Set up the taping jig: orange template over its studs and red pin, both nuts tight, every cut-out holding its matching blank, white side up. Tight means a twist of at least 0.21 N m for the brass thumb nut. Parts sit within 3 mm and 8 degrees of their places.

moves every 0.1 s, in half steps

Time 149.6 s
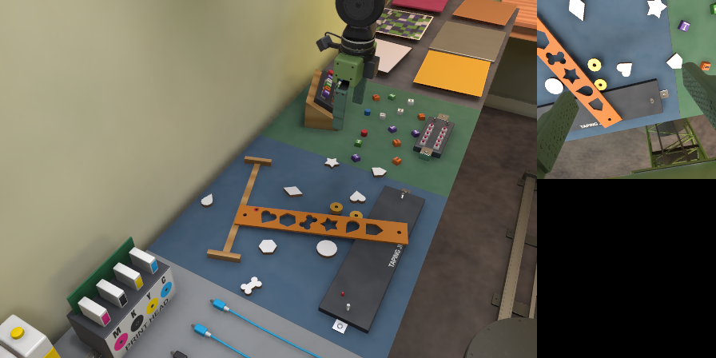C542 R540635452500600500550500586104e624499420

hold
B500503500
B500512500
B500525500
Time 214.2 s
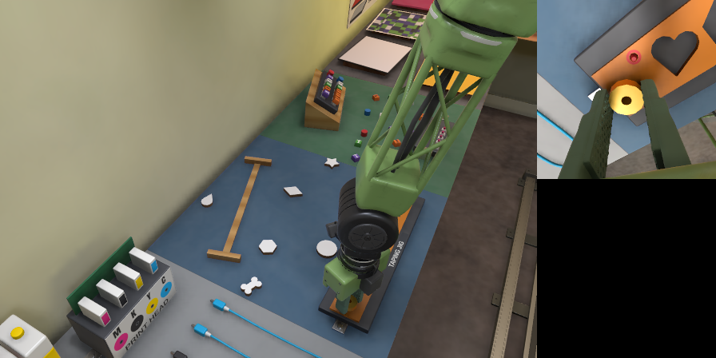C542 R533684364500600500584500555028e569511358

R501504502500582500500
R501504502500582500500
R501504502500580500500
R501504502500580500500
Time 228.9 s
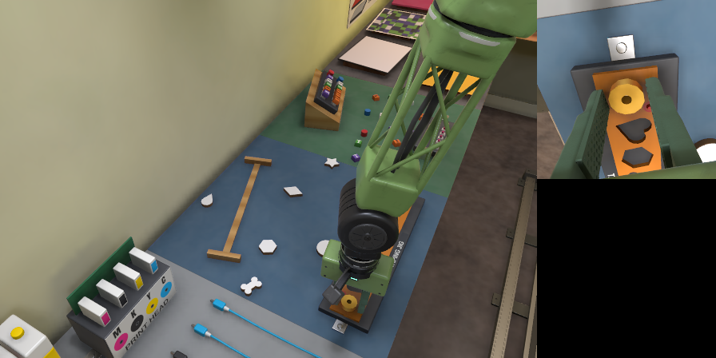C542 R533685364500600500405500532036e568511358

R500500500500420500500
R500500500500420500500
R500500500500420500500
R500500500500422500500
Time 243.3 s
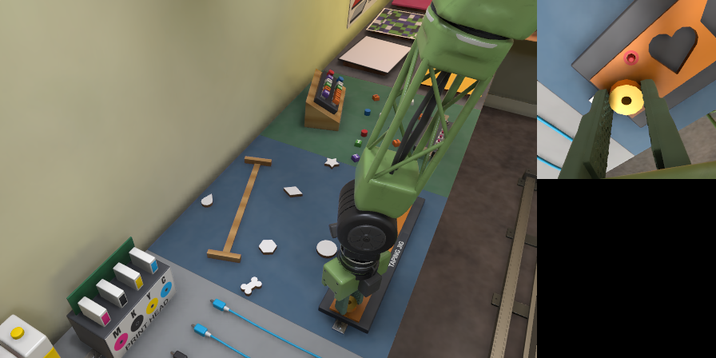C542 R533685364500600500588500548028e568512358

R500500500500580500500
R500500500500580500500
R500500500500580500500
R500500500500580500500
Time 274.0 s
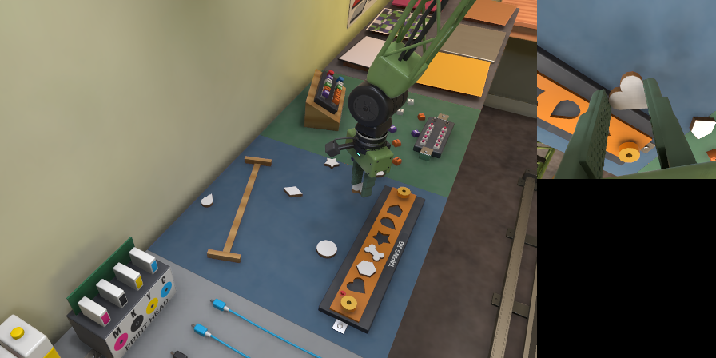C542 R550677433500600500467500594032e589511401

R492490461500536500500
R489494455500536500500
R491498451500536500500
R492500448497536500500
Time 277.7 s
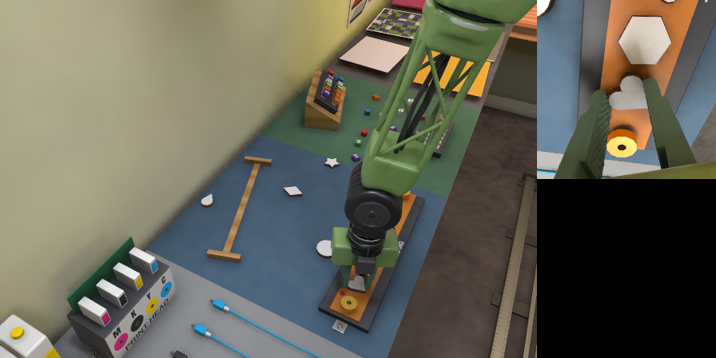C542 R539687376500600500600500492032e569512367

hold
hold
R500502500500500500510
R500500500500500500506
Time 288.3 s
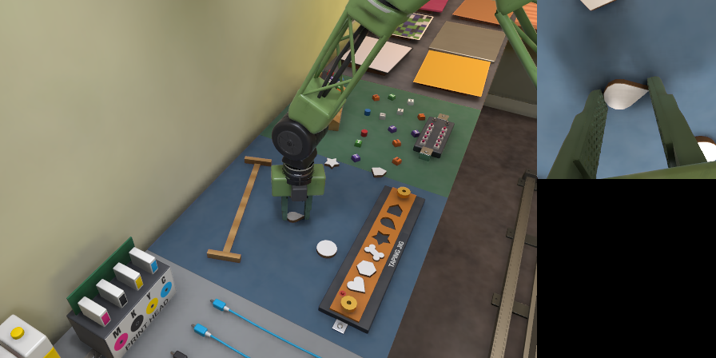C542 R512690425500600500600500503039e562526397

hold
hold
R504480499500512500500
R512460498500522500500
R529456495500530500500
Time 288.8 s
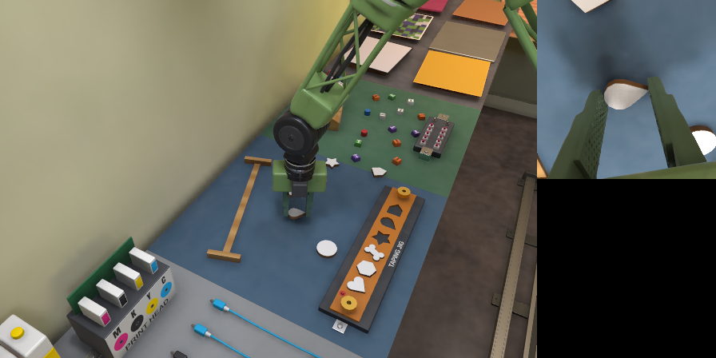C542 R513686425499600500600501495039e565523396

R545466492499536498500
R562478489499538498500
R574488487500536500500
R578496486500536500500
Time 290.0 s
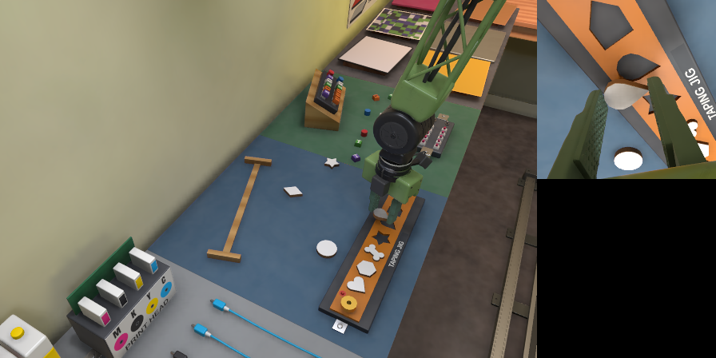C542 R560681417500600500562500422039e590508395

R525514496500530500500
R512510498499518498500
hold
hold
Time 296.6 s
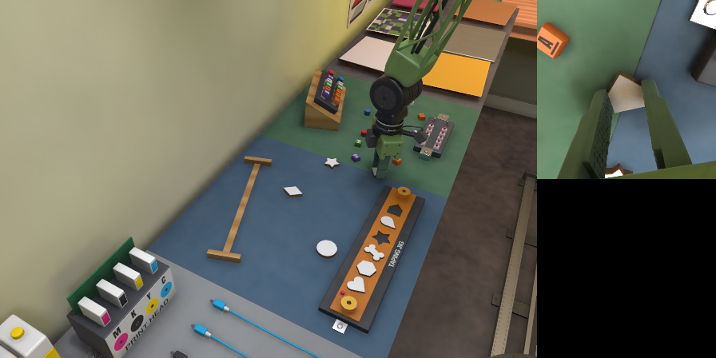C542 R568690464500600500503500400028e597519435

hold
hold
R500478500500492500500
R499456496500482500500
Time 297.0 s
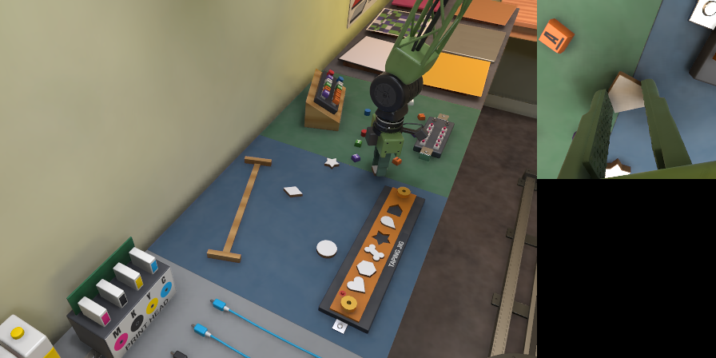C542 R567687464500600500507500400028e599518434

R502444483500472500500
R502448470500466500500
R504458451500464500500
R502472435500464500500
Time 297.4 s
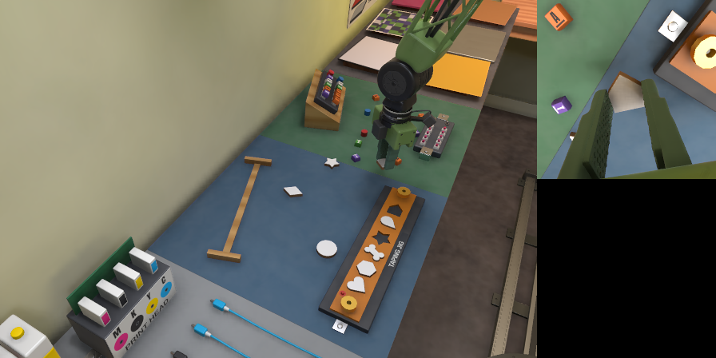C542 R568677455500600501532501405028e605510424

R503488421499464498500
R504498412499464498500
R504502415500464500500
R505504422498464501500
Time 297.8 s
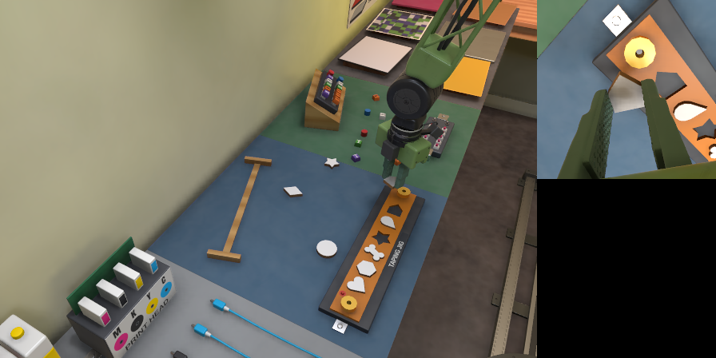C542 R569676437500600501557501418028e604506413

R504510438497466500500
R501516453499466498500
R501520469500464500500
R501522479500464500500
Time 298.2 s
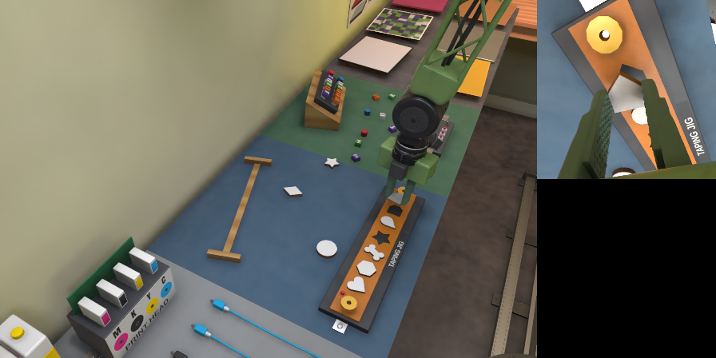C542 R569680427500600500577500436028e600506409

R501524489500466500500
R499522496500472500500
R502512499500484500500
hold
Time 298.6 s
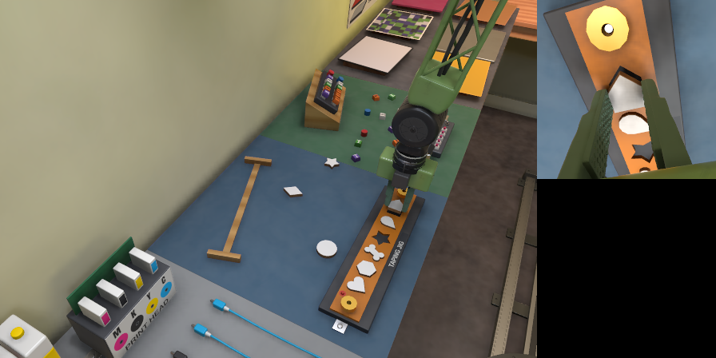C542 R569684426500600500587500450028e596509410

hold
hold
R498508501
R498514501
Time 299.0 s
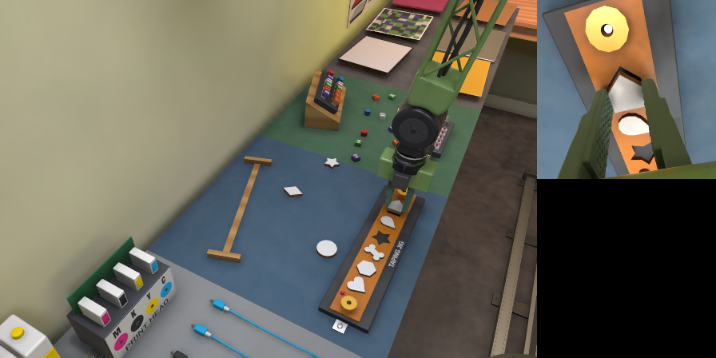C542 R569685426500600500587500450028e596510410

R497516500
R502512499
R500508500
hold
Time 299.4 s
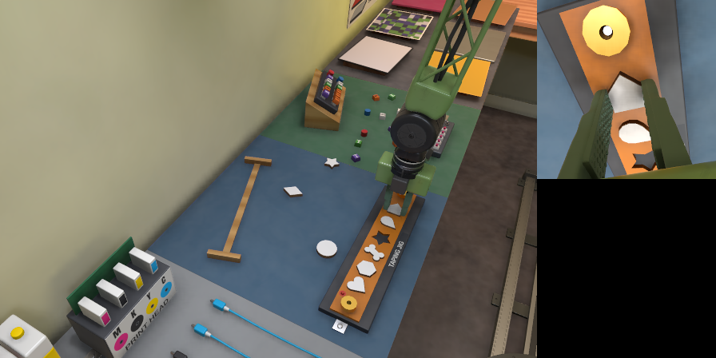C542 R569687426500600500587500450028e593511412

hold
hold
R500500500500500500510
R500500500500500500506
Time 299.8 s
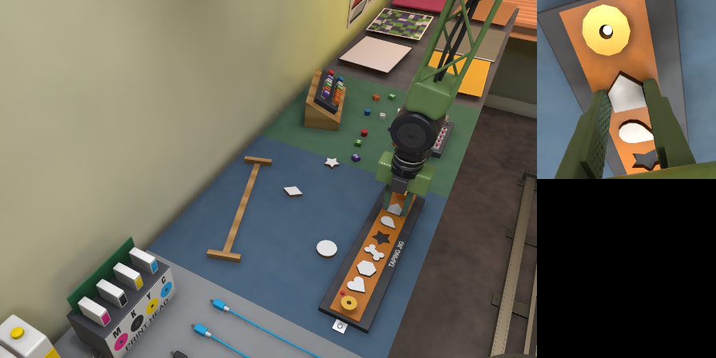C542 R569687426500600500587500450036e593512412

hold
hold
hold
hold
R498480504500498500517
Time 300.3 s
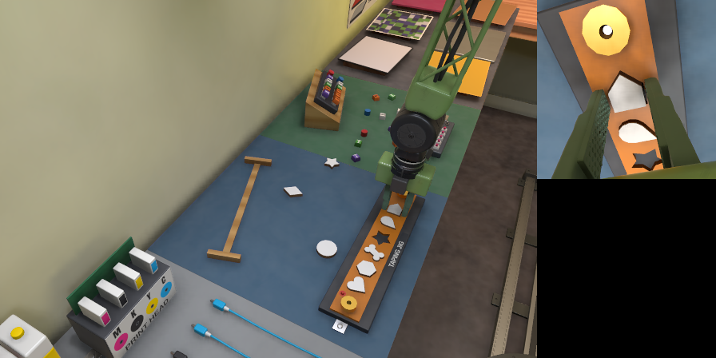C542 R569687426500600500587500450035e593512412

R492460512
R479452535500496500500
R460460562500496500500
R448478580498496501500
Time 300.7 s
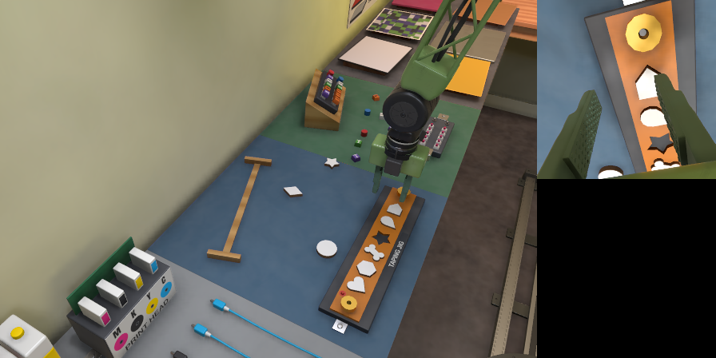C542 R564678434500600500588500452052e600507411

R445492585500494500500
R443502589
R443500589500496500500
R443500589501496502500
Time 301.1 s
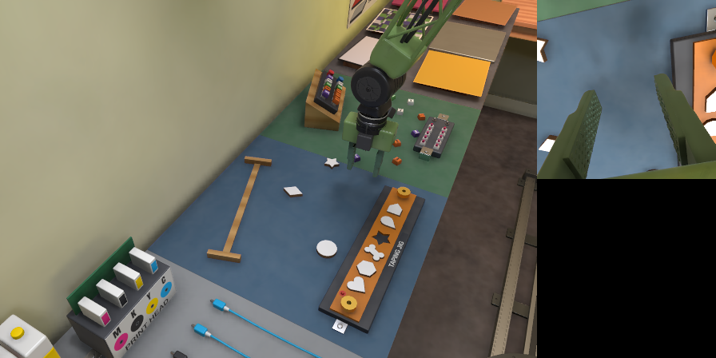C542 R554677451500600500589499455052e597513420

R443504586501496502500
R448516580501494502500
R454532570501494502500
R471540544500494500500
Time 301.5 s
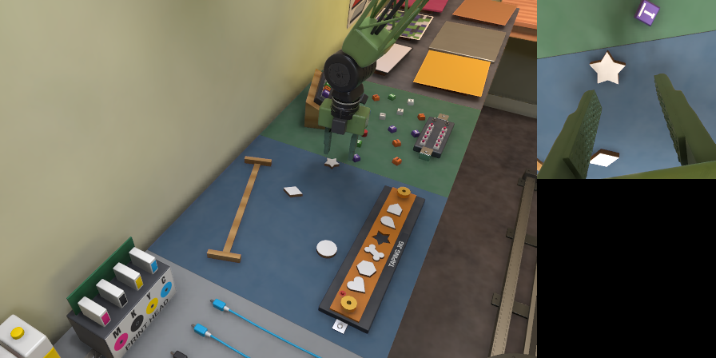C542 R542679469500600500591500459052e590521431

R488538520
R497522505501498502500
hold
hold
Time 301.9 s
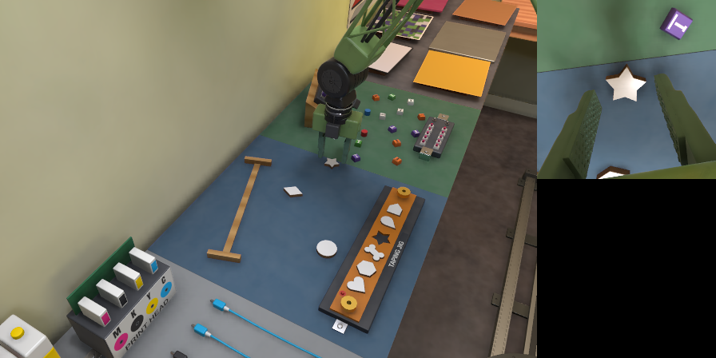C542 R539686473500600500592500461052e587525434

hold
R502510499
R502518499
R500522500
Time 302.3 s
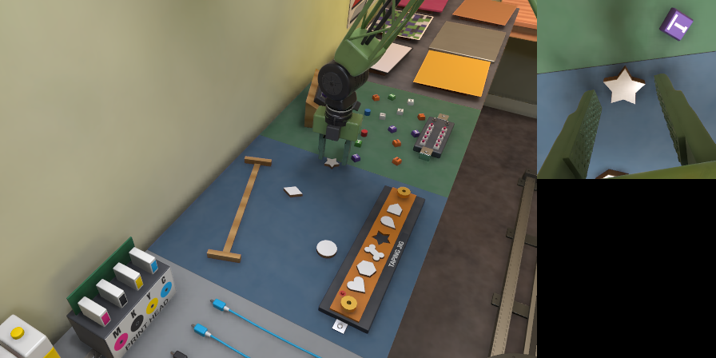C542 R539688473500600500592500461052e586526435

R500518500
R500510500
hold
R502500499
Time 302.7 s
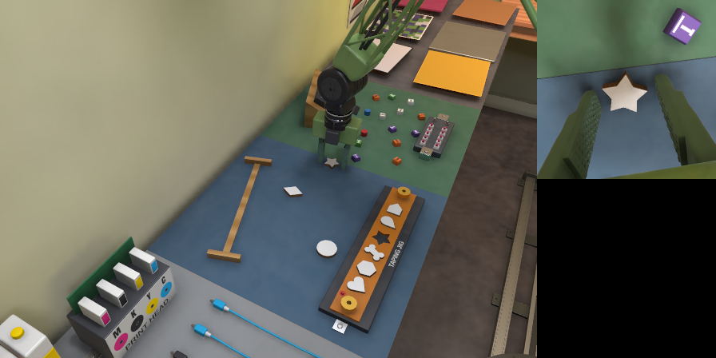C542 R539690473499600500592500461052e585527436

hold
R500500500500500500460
R500500500500500500460
R500500500500500500460
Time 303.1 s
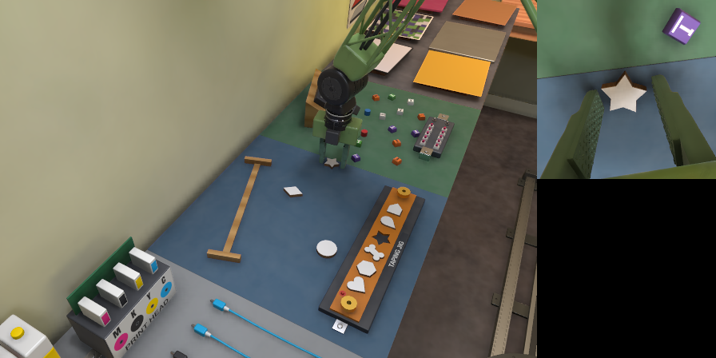C542 R539690473499600500592500461041e585527436

R500500500500500500460
hold
hold
hold
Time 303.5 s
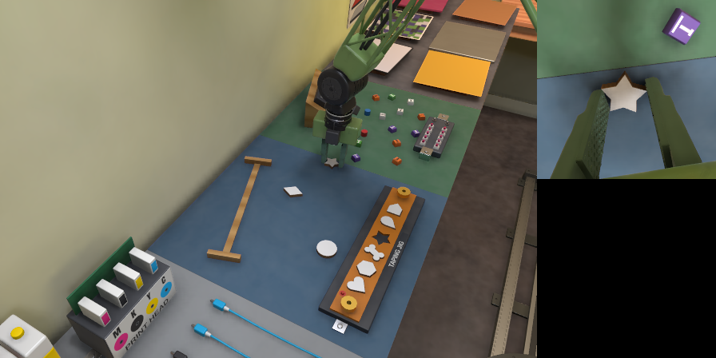C542 R539690473499600500592500461036e585527436

hold
R500480497500502500500
R504458489500506500500
R512448460500510500500
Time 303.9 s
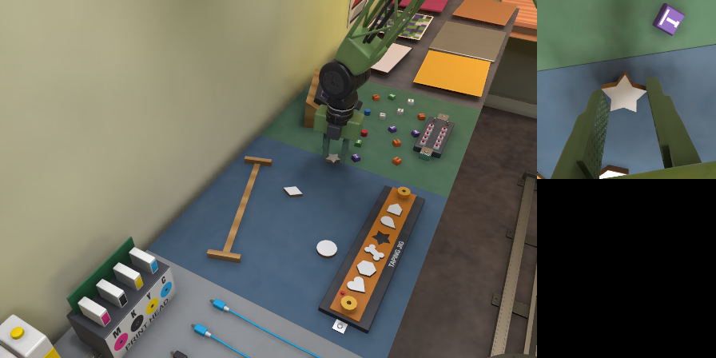C542 R540684471499600500591501458035e587524434

R518454432500514500500
R523472413502516499500
R527490402499514498500
R529500398499514498500
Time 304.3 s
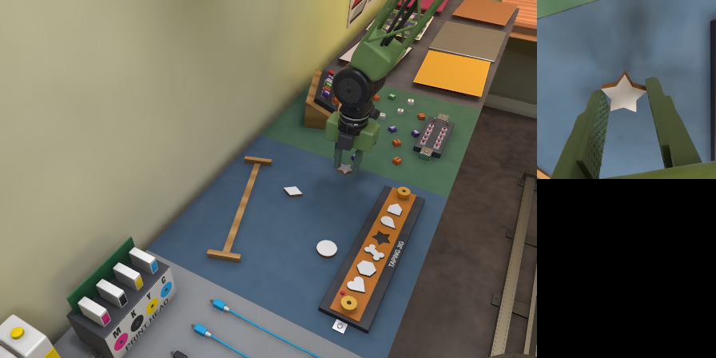C542 R545680451500600500586500448036e591516421

R529498398500514500500
R527500396500512500500
R529502398497512500500
R529500398497514500500
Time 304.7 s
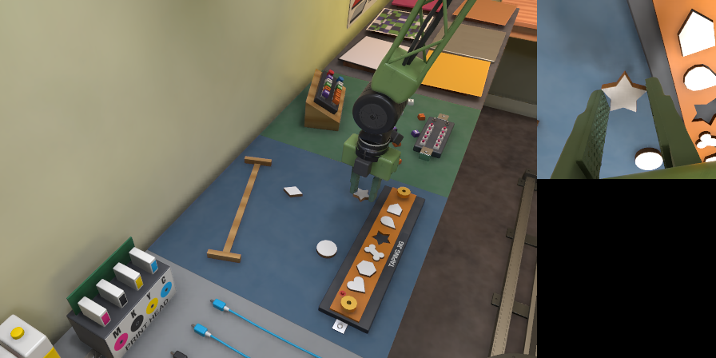C542 R552679429500600500580501440036e592511408

R527500399500514500500
R527504402500514500500
R524508412499514498500
R517516438497514500500
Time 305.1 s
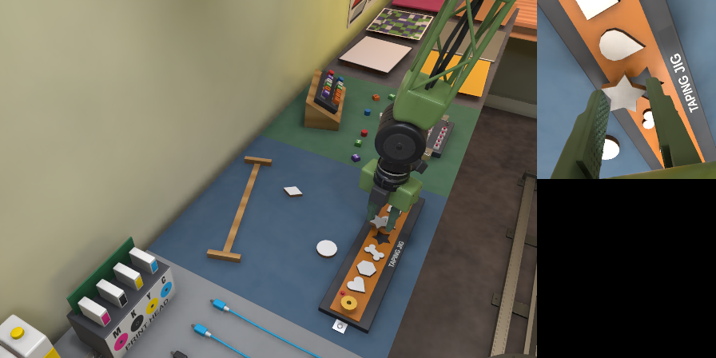C542 R557681409500600501573501431036e592508396

R510522464498514501500
R504516486
R501506494
hold
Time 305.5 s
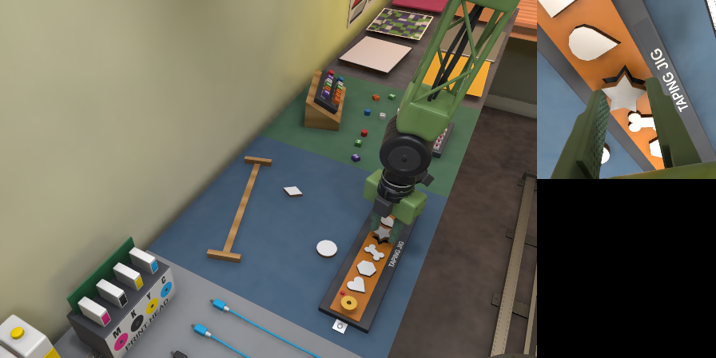C542 R558683405499600500569501428036e589509394

hold
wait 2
R500506500500502500500
R500514500
R498516501
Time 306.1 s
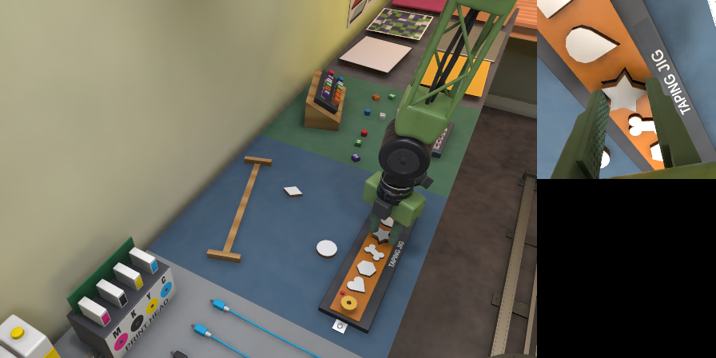C542 R558685405499600500569500427036e587510395

R500514500
hold
hold
R500500500
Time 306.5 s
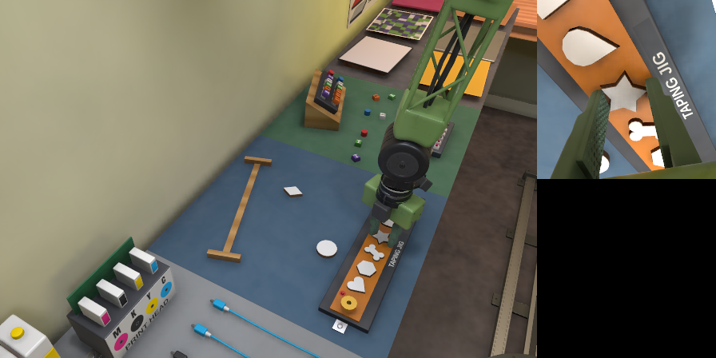C542 R558687405499600500569501427036e585511395

hold
hold
hold
R500500500500500500510
R500500500500500500508
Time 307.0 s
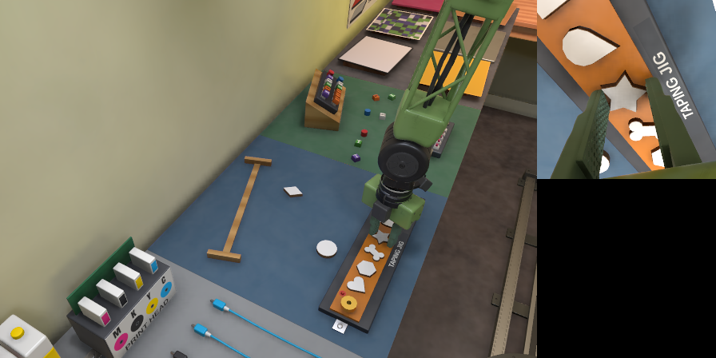C542 R558687405499600500569501427036e585512396

hold
hold
hold
hold
R500488500
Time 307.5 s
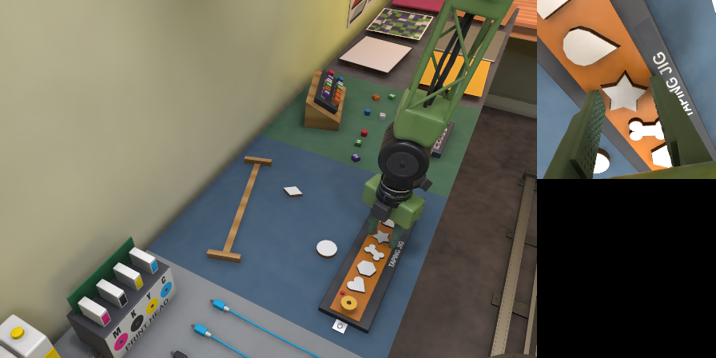C542 R558687405499600500569500427044e585511395

R500476500
R500470500
R498474501
R500486500
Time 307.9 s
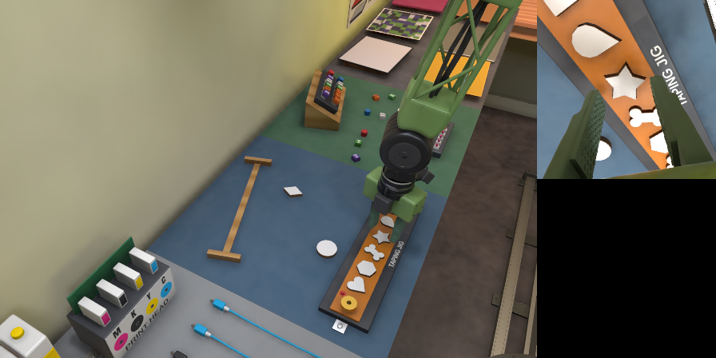C542 R558681405499600500569501427044e591508393

hold
R500500500
hold
R500496500500500500540
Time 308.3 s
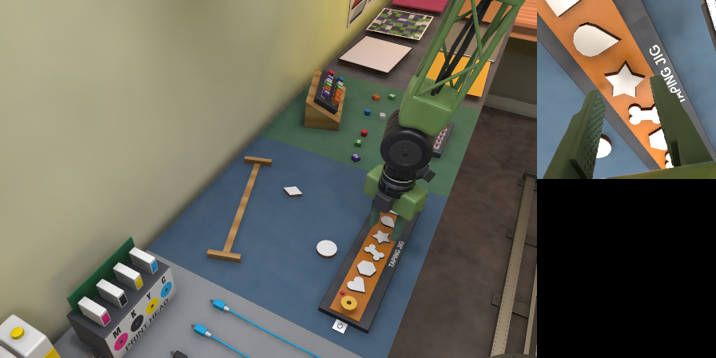C542 R558680405499600500569501427044e592507393

R500482500499500498540
R500462500500500500540
R500440500500500500540
R500422500500500500533
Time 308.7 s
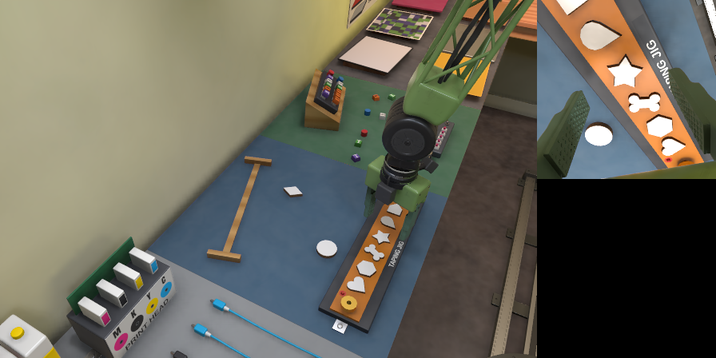C542 R558673405500600500569500427085e599502390

R500416500
R502422499
R500440500
R500460500
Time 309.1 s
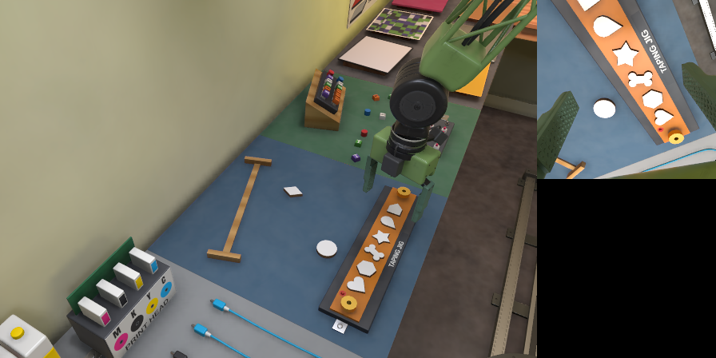C542 R558656405499600500569500427104e616495384

R498480501
hold
hold
hold
